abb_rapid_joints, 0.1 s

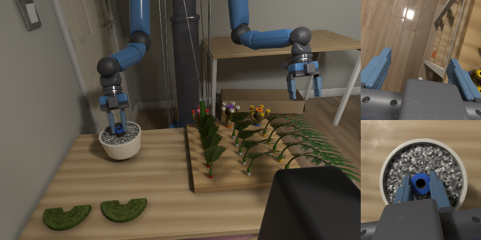R joints 18 12 83 14 -67 -27, 608 -338 822, 52 6 -85, 12 -99 0, 29. L joints 24 7 97 11 -76 -22, 556 382 855, 49 2 -87, 3 -100 0, 94. Torso joints 702. Base. Camera 1266 -165 1264, -84 6 -55, 11 99 -6
T_ROB_R: MoveAbsJ [18.3,12.3,83.3,13.8,-67.2,-27.2], vmax, fine, tool0;
T_ROB_R: g_MoveTo 29.4;
T_ROB_L: MoveAbsJ [24.2,7.0,96.6,11.0,-75.9,-22.3], vmax, fine, tool0;
T_ROB_L: g_MoveTo 94.0;
Set_torso [702.3];
Set_base [0.0,0.0,0.0];

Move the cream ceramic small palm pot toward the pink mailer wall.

T_ROB_R: MoveAbsJ [17.8,13.1,82.1,16.1,-67.5,-32.2], vmax, fine, tool0;
T_ROB_R: g_MoveTo 0.0;
T_ROB_L: MoveAbsJ [24.4,6.7,96.9,11.3,-75.9,-22.6], vmax, fine, tool0;
Set_base [0.0,-0.1,0.0];
